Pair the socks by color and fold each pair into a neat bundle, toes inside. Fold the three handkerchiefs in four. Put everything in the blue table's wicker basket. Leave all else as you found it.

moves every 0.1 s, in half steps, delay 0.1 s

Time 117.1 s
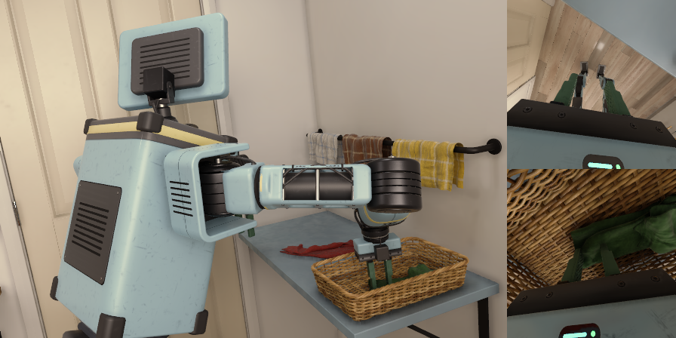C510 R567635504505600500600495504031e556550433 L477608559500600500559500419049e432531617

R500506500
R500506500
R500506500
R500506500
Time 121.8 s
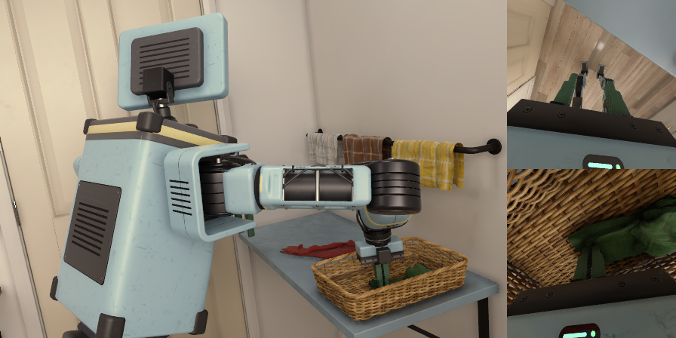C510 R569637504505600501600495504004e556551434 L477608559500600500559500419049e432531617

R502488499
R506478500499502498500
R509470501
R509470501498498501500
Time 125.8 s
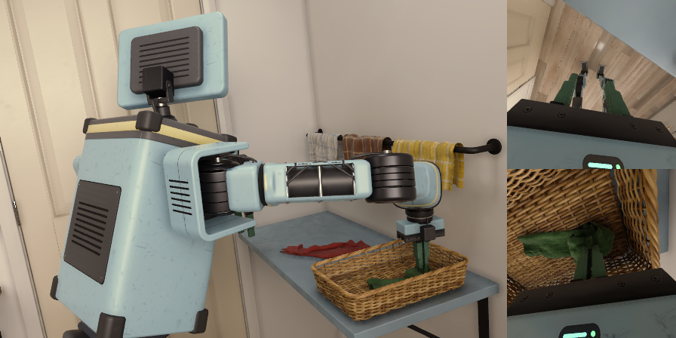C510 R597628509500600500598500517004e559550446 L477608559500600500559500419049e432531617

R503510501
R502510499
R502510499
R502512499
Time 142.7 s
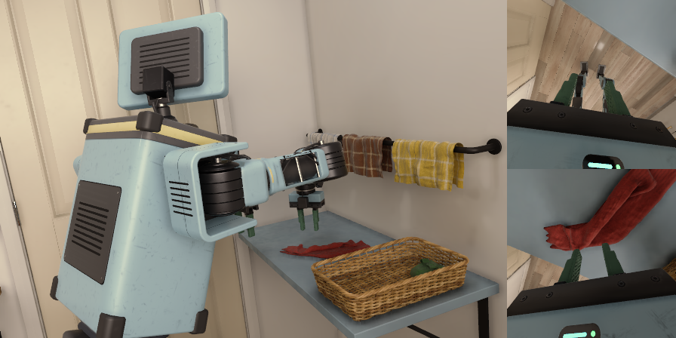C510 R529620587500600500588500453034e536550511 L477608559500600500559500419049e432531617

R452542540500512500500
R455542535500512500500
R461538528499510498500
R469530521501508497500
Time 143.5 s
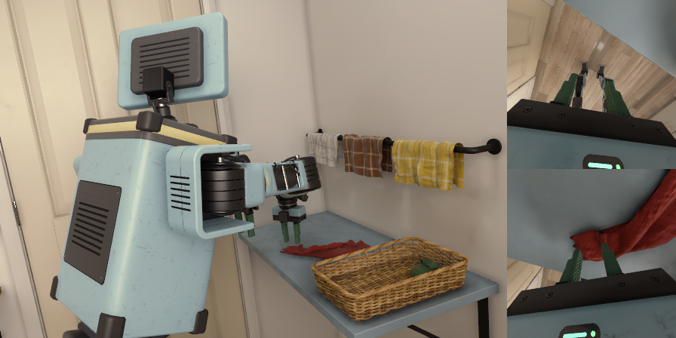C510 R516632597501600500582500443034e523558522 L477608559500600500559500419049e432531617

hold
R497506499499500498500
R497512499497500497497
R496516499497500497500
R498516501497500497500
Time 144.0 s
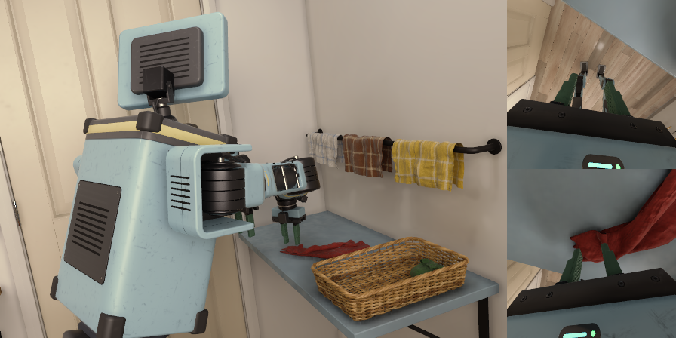C510 R515634597502600499582498443031e521560523 L477608559500600500559500419049e432531617

R498516501497500497500
R496514499497500497500
R497510499
hold
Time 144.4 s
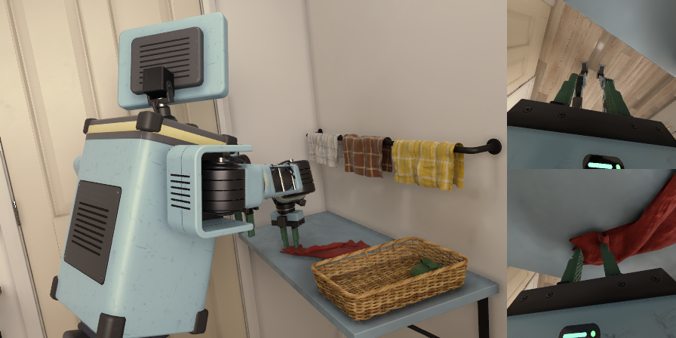C510 R515637597504600497582495443031e518561524 L477608559500600500559500419049e432531617

R501500502
hold
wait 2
R500502500
R500506500
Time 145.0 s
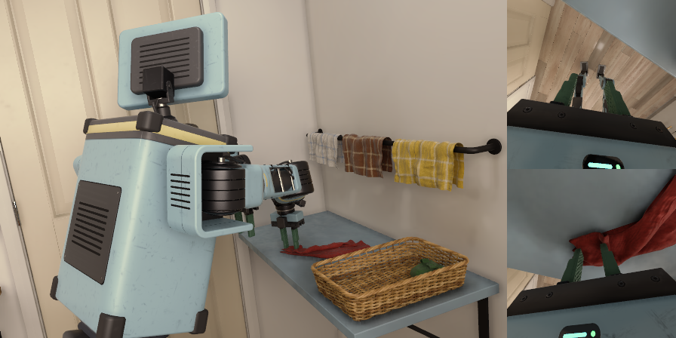C510 R515638597504600497582495443031e518561525 L477608559500600500559500419049e432531617

R500508500
R500506500
R500506500
R500508500
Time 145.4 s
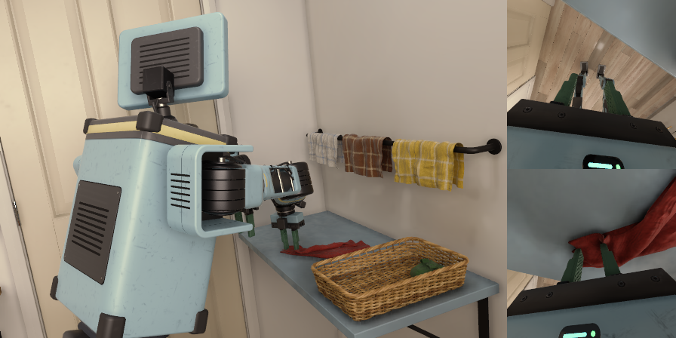C510 R515639597504600497582495443031e517562525 L477608559500600500559500419049e432531617

hold
hold
hold
R501506497500500500494
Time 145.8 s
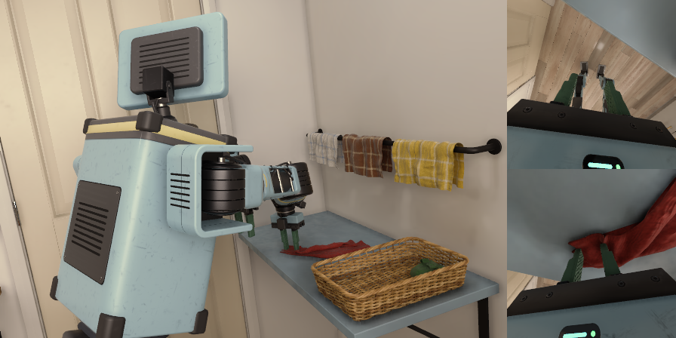C510 R515639597504600497582495443031e517562525 L477608559500600500559500419049e432531617

hold
hold
hold
R502506499500500500497
hold
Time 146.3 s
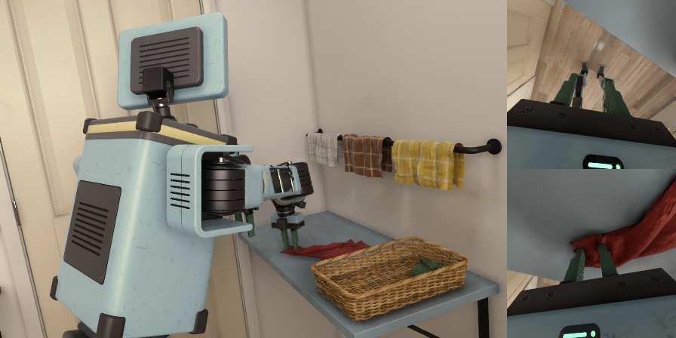C510 R515639597504600497582495443023e518562525 L477608559500600500559500419049e432531617

hold
hold
R501506497500500500495
R503506497
hold
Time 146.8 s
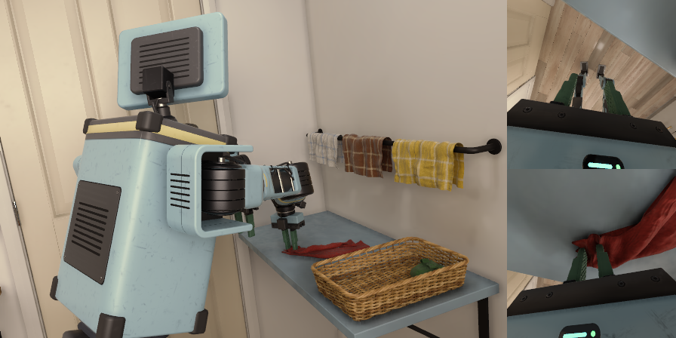C510 R515639596504600497582495443018e518562524 L477608559500600500559500419049e432531617

hold
R502508499500502500497
R503508497
R501506497
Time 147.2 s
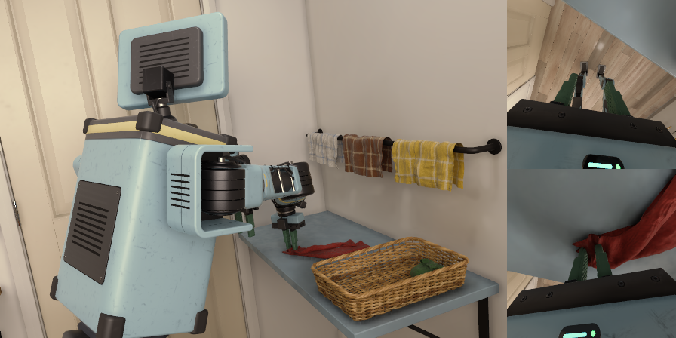C510 R515639596504600497582495442015e518562524 L477608559500600500559500419049e432531617

hold
R502508499498500501495
R503506497
R501506497
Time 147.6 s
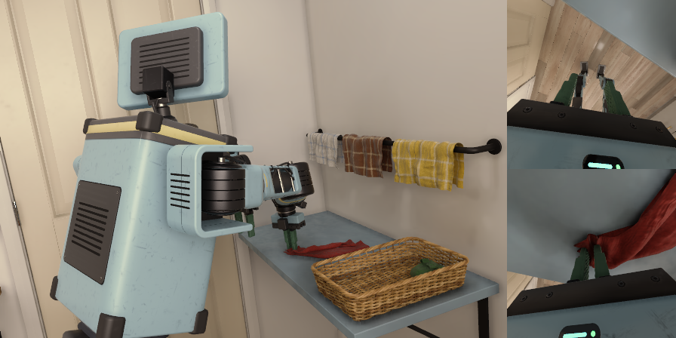C510 R516639596504600497582495443010e518562524 L477608559500600500559500419049e432531617

hold
R502506499500500500497
R501508497500500500506
hold
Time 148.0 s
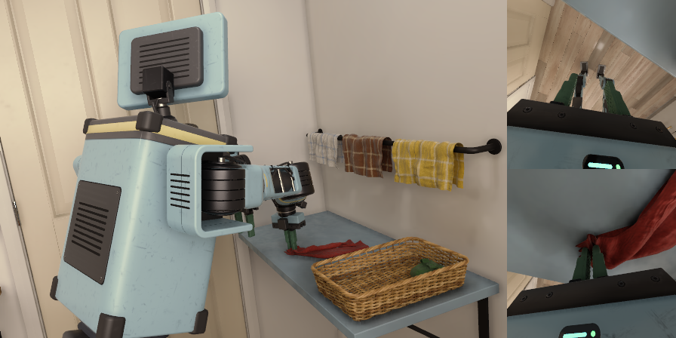C510 R516639596505600497582495443007e518562524 L477608559500600500559500419049e432531617

R502506499
R502506499501500502497
R501508497
R501506497500500500500
hold
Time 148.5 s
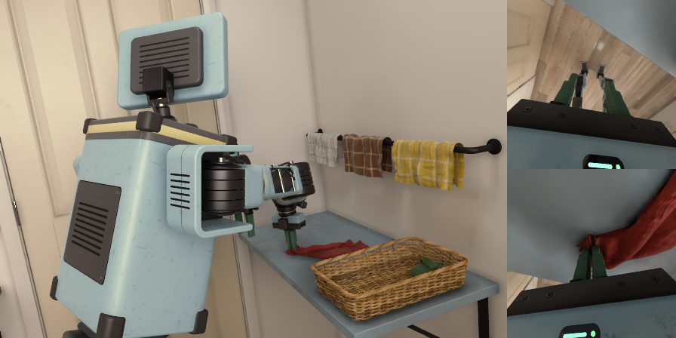C510 R516639596504600497582495443005e519562524 L477608559500600500559500419049e432531617

R501508497
hold
R503508497
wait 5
R507494495
R511480494
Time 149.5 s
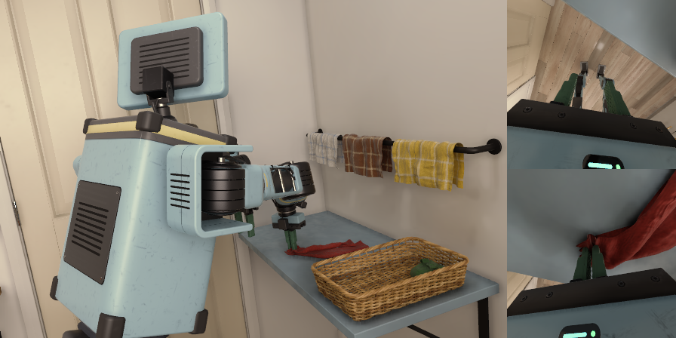C510 R516638596504600497582495443005e519562524 L477608559500600500559500419049e432531617

R513462494
R514450493
R516446492501498502500
R516448490499494504500
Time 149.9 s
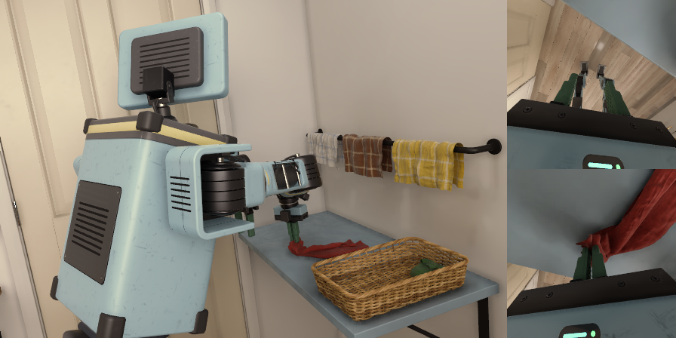C510 R519629594504600498582495443005e525556521 L477608559500600500559500419049e432531617

R519448489501492504500
R521450488501494504500
R519454487501494504500
R516460490501494504500
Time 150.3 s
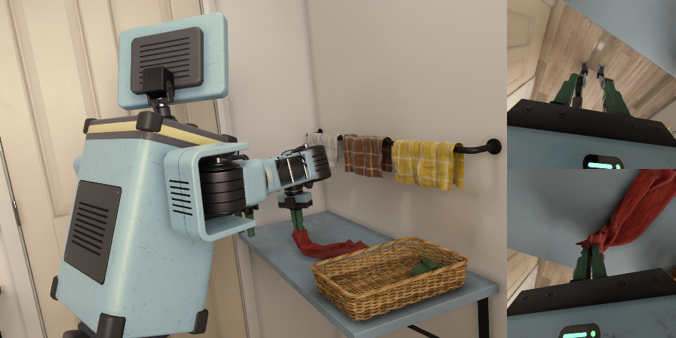C510 R524617592501600499585498447005e531549517 L477608559500600500559500419049e432531617

R514470491501494504500
R511478494
hold
R502498499500498500500
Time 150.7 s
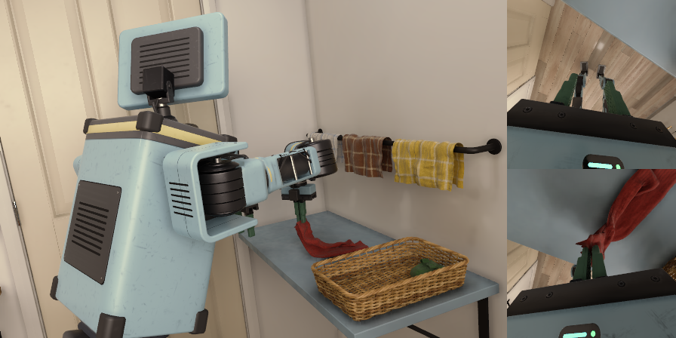C510 R526612590500600499586500449005e533547515 L477608559500600500559500419049e432531617

hold
R500500500
hold
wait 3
R508482497500498500500
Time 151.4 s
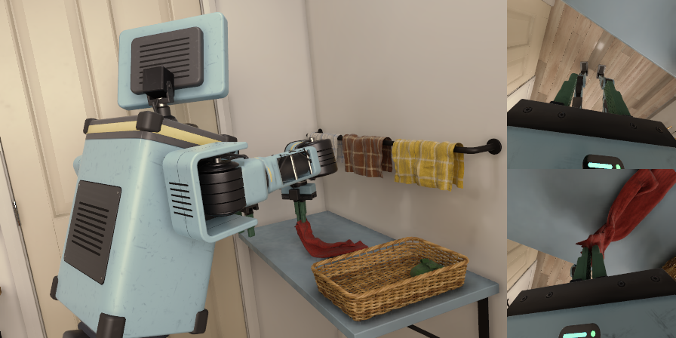C510 R526612590500600499587500450005e533547515 L477608559500600500559500419049e432531617

R518462496500494500500
R527442493501492502500
R532434489501490502500
R531426487500488500500
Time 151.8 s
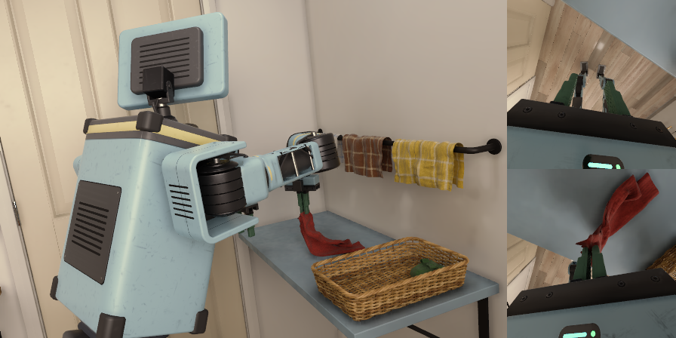C510 R531601589499600500589501455005e536541512 L477608559500600500559500419049e432531617

R526426484500488500500
R521424480500488500500
R516424478500488500500
R512420475500486500500
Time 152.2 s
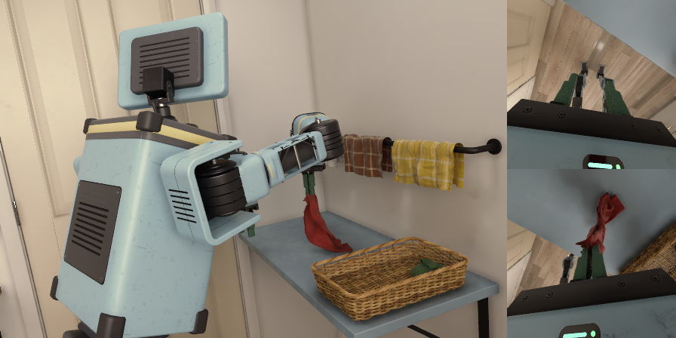C510 R536584585500600500593500463005e539533508 L477608559500600500559500419049e432531617

R510416473500486500500
R510414473500484500500
R511416471500484500500
R512426468500484500500
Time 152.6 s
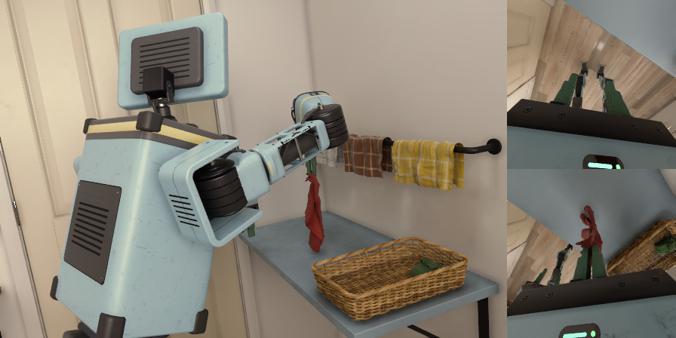C510 R538566578500600501597500474005e540524502 L477608559500600500559500419049e432531617

R512440466500484500500
R509456459498484501500
R504466450498484501500
R494474439500484500500
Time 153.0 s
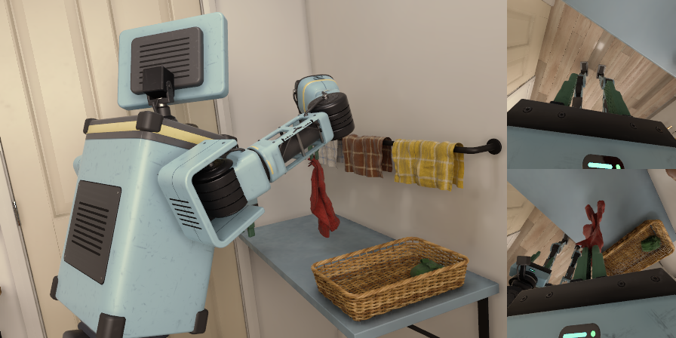C510 R540555569500600500599500486005e544519495 L477608559500600500559500419049e432531617

R484478429500482500500e526482436
R472480421498482501500e524480428
R467482423498484501500e516474431
R479494450e508480455
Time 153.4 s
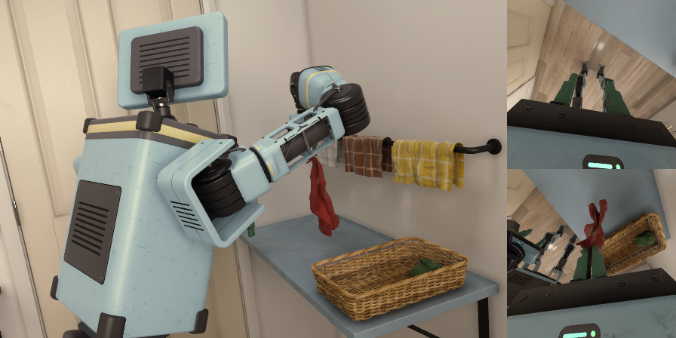C510 R535550553500600501600500499005e549514479 L477608559500600500559500419049e432531617

R492498484
hold
hold
hold
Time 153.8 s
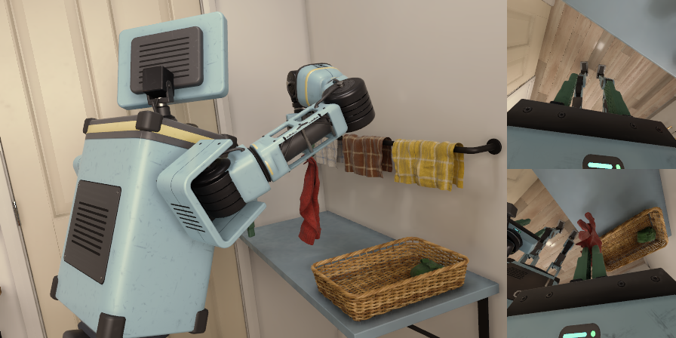C510 R534550551500600500600500500005e549513478 L477608559500600500559500419049e432531617

hold
hold
R500500500500498500500
hold
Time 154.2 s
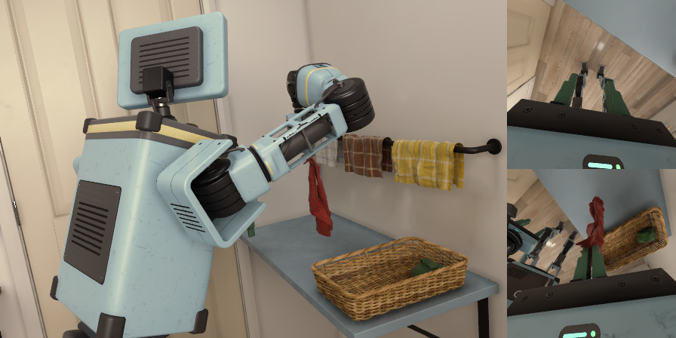C510 R534550551500600500600500500005e549513478 L477608559500600500559500419049e432531617

hold
hold
hold
hold
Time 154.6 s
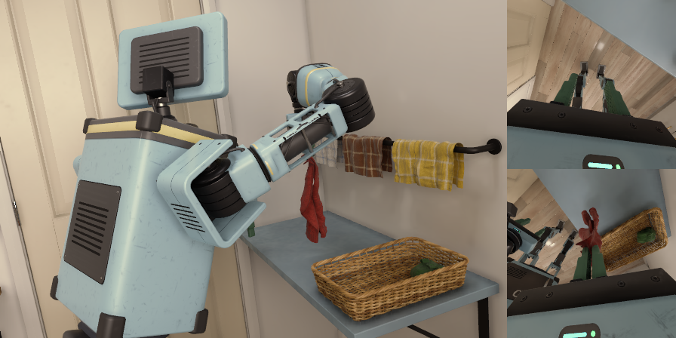C510 R534550551500600500600500501005e549513478 L477608559500600500559500419049e432531617

hold
hold
hold
hold
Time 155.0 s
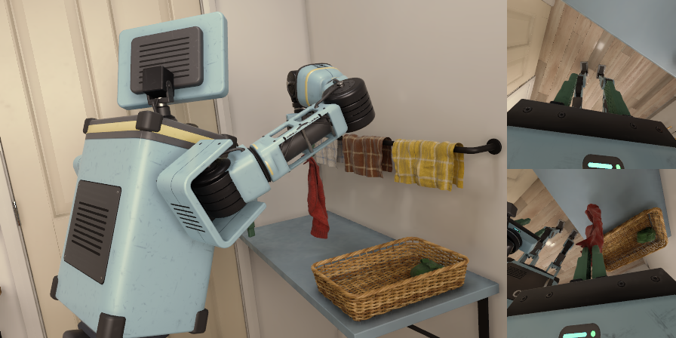C510 R534550551500600500600500500005e549513478 L477608559500600500559500419049e432531617

hold
hold
R486496465500492500500
R469494430502484499500
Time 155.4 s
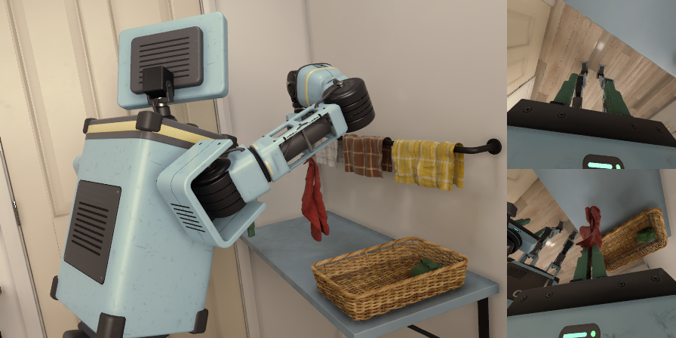C510 R532550548500600500600500503005e550513475 L477608559500600500559500419049e432531617

R460494416503482501500
R457496418499484503500
R453498419498486501500
R446502419498486501500e503496442
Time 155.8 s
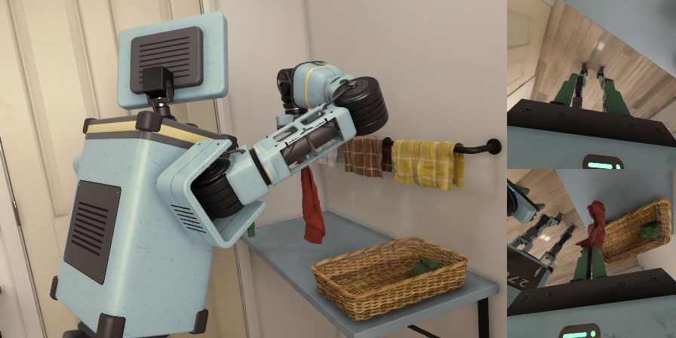C510 R523549530500600501599500515005e553514461 L477608559500600500559500419049e432531617

R444502418498484501500
R447502421498486501500
R459502430500486500500
R468506439499486503500
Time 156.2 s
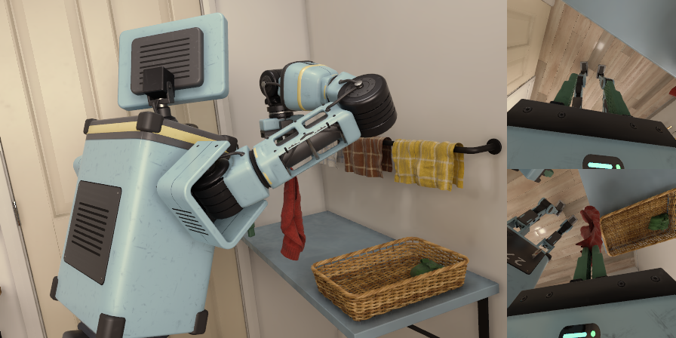C510 R512550514501600501597499525005e553514450 L477608559500600500559500419049e432531617

R483512451496488508500
R494524460496490512500
R501550468493492517500e510540461
R503576472493494522500e510552461
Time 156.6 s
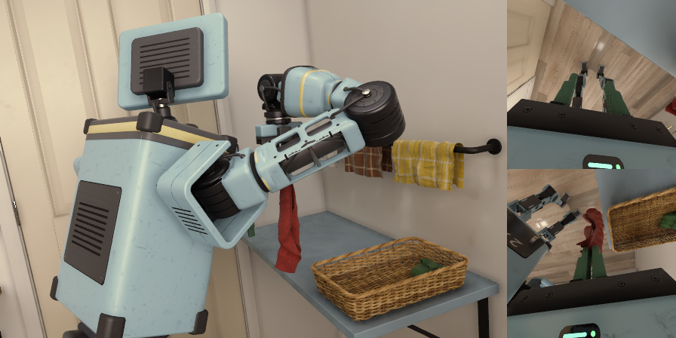C510 R510556504492600498594508533004e554520442 L477608559500600500559500419049e432531617

R501588478493496523500e510560467
R499588485493498522500e510556475
R497584492491498522500
R499580498493500522500
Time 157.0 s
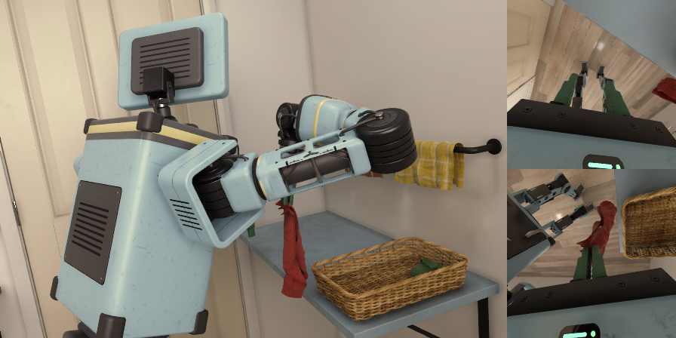C510 R510576501476597491590526534004e556532436 L477608559500600500559500419049e432531617

R504580501493500522500
R507578502493500522500
R510574503494500519500
R515572506494500515500e503532501
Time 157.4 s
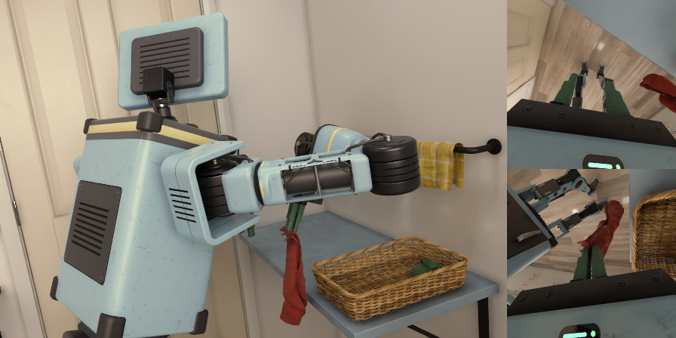C510 R512593501460591486585542532004e557543436 L477608559500600500559500419049e432531617

R522566509496500512500e502524506
R527556512497500510500
R524544509498500507500
R517530507
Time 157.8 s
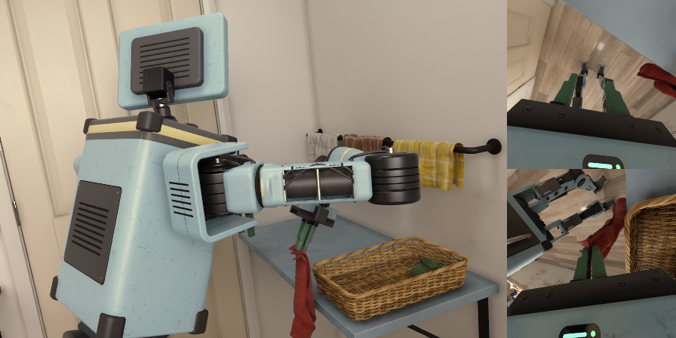C510 R517606503453587483581550531004e557548437 L477608559500600500559500419049e432531617

R510514503
R503504501500500500500
hold
hold
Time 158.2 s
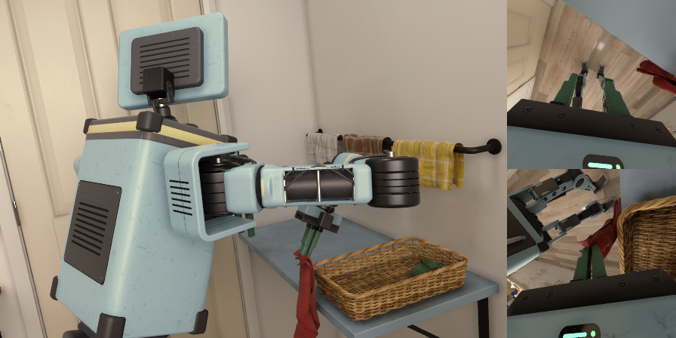C510 R518608503453587483581550530004e557549438 L477608559500600500559500419049e432531617

R500500500
hold
hold
hold
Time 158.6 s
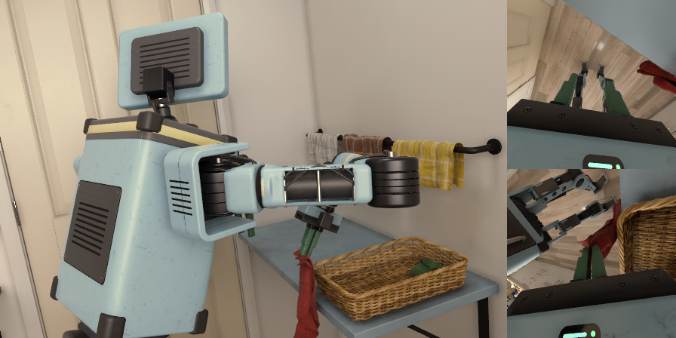C510 R518608503453587483581550530004e557549438 L477608559500600500559500419049e432531617

hold
hold
hold
R510506499
R521510495
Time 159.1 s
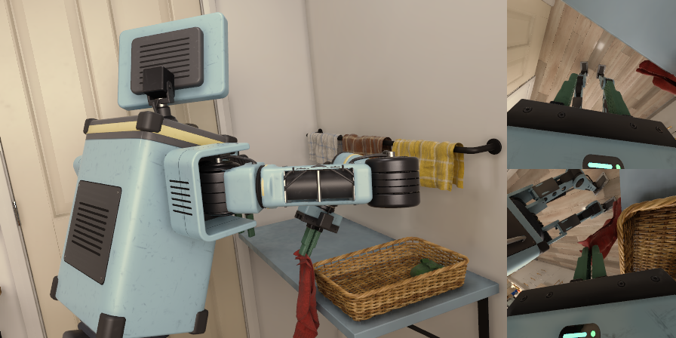C510 R518608503453587483581550531004e557549437 L477608559500600500559500419049e432531617

R533514493
R540516494499500498500
R544516498501502496500
R542512500
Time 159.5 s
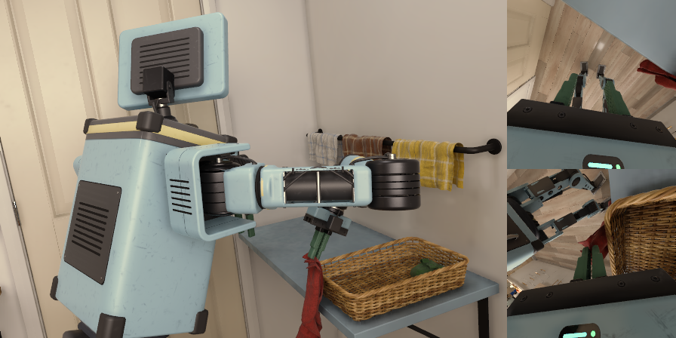C510 R526611502454587483582549530004e557550435 L477608559500600500559500419049e432531617

R542506505502500495500
R544500510503500490500
R544496512504500488500
R543494515504500488500
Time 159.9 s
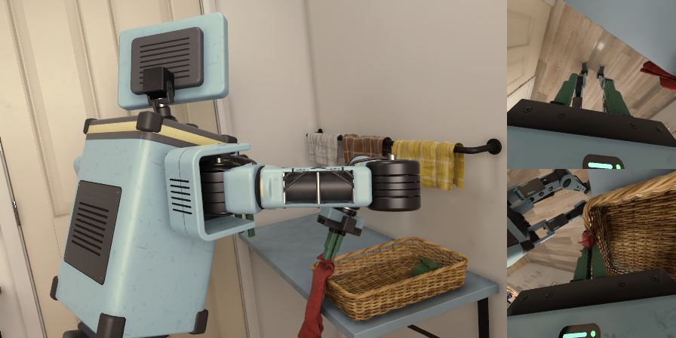C510 R536612504459590485585544530004e557550436 L477608559500600500559500419049e432531617

R543490515504500488500
R546488516504500486500e503484508
R545486514504500486500
R545484514504500488500
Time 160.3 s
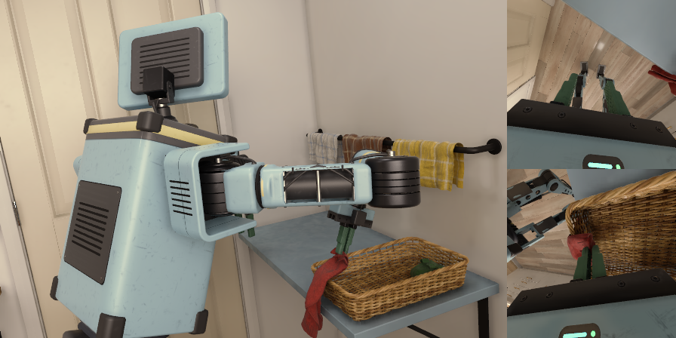C510 R545610507467594488588535532004e557547437 L477608559500600500559500419049e432531617

R543484515504498488500
R544484517506500485500
R542482517506500487500
R539480516504500488500
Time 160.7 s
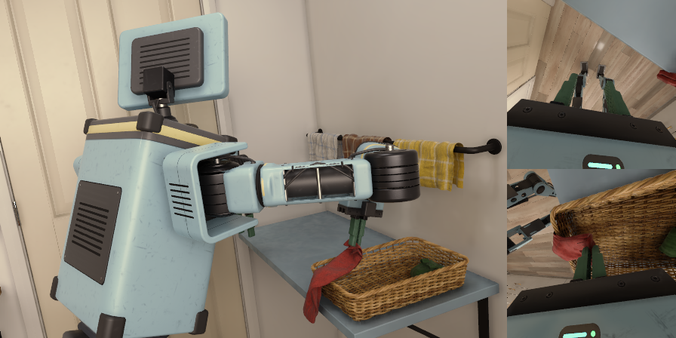C510 R555606510477597492591525533004e558545439 L477608559500600500559500419049e432531617

R539478514504500488500
R539476514504500488500
R539476516504500488500
R538478517504500488500
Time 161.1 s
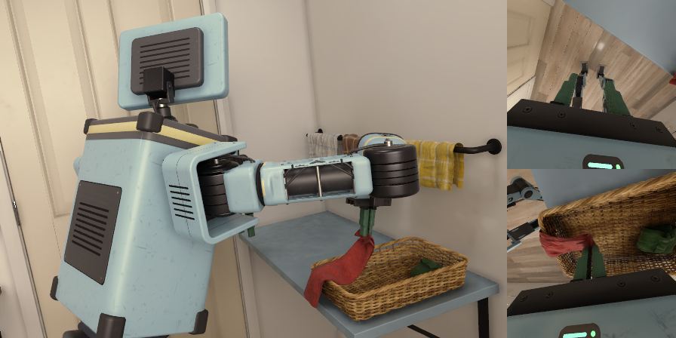C510 R564601513485599495593516533004e558543441 L477608559500600500559500419049e432531617

R539480516504500488500
R540482518504500488500e501484515
R540486518503500490500
R538490518504500492500
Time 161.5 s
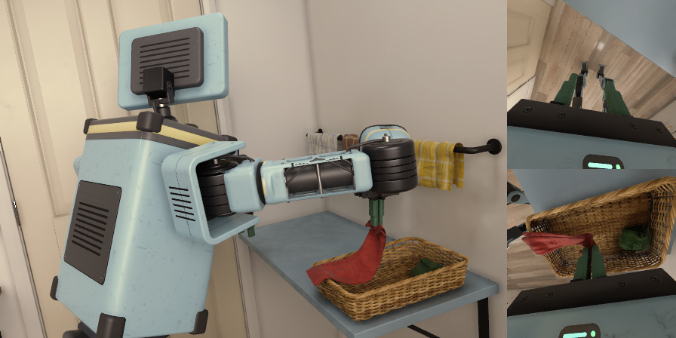C510 R572596517494600498594507534004e558541444 L477608559500600500559500419049e432531617

R536494519504500492500
R534492518502500493500
R527494516502500495500
R518496511502500495500
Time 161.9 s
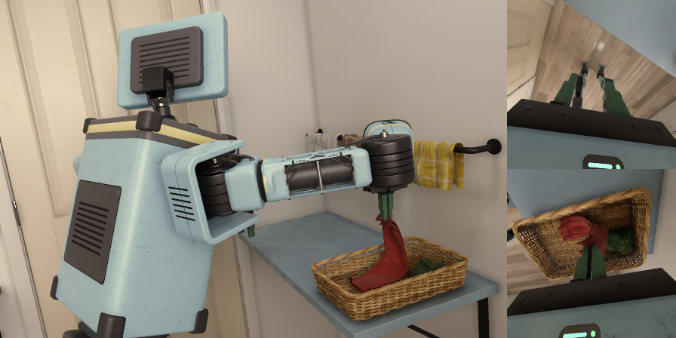C510 R580595521498600499594502534004e559540448 L477608559500600500559500419049e432531617

R510500505
hold
R500500500
hold
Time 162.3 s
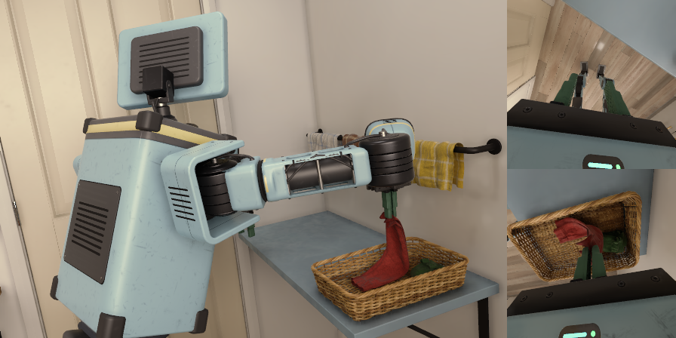C510 R582594522500600500594500534004e559540448 L477608559500600500559500419049e432531617

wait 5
R506506504501500497500
R514514510502498493500
R520522514503498490500
R526526519504500488500
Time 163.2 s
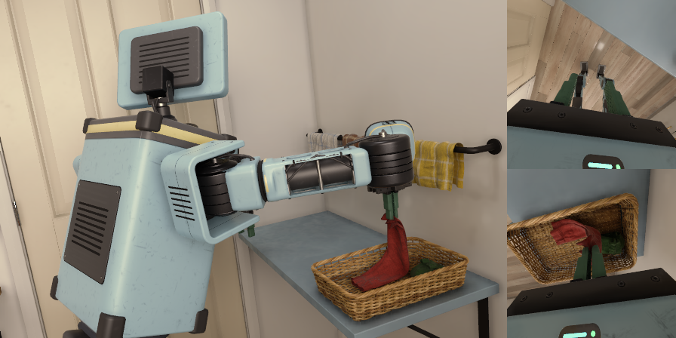C510 R584597524504600501594496534004e559541449 L477608559500600500559500419049e432531617

R527528518506500485500
R527528518506500485500
R527528518506498485500
R527528518506498485500
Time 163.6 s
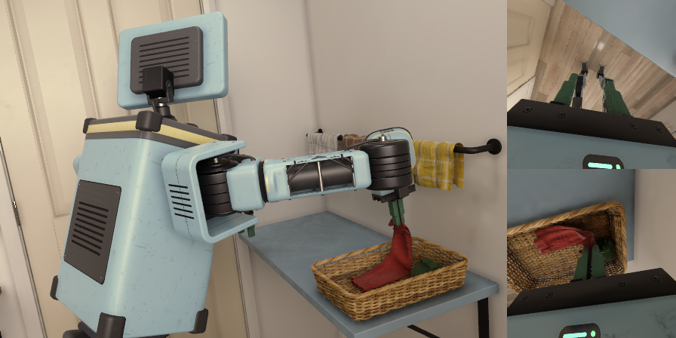C510 R590603528514599505593485535004e559544452 L477608559500600500559500419049e432531617

R526528519504498488500
R526528519504498488500
R527528516504498488500
R525528517504498488500
